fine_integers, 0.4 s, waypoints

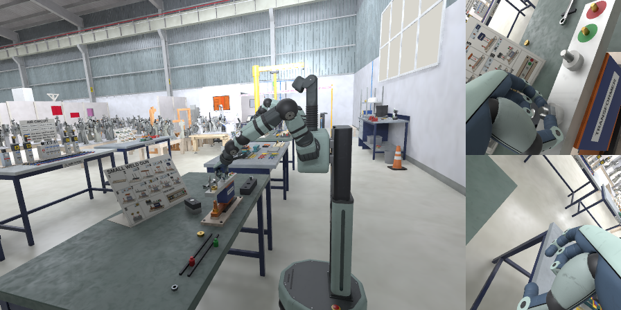R 510 -408 314, 0 0 -100, 98 -20 0, 26, tips 13 13 91, 13 66 91, 5 37 62, -8 34 55. L 482 353 165, 1 0 -100, -88 48 -1, 5, tips 15 -27 90, 15 -52 92, 5 -38 53, -9 -36 47. Base. Camera 51 1452 518, 31 -93 -19, -95 -31 -6
50974,-40750,31419,24279,19867,7,2576,1309,1281,9062,1320,6576,9108,515,3660,6210,-840,3376,5545,48170,35282,16453,-16017,26910,-94,515,1523,-2710,9016,1489,-5207,9228,548,-3763,5287,-866,-3560,4739,0,0,0

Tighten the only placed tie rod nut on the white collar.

50948,-40767,31422,24286,19874,20,2591,1266,1247,9064,1306,6579,9101,516,3704,6201,-839,3376,5556,48071,35107,16381,-11233,29261,-131,0,1777,-4757,7754,2010,-2985,7656,549,-3718,5311,-861,-3483,4798,9,1,-2
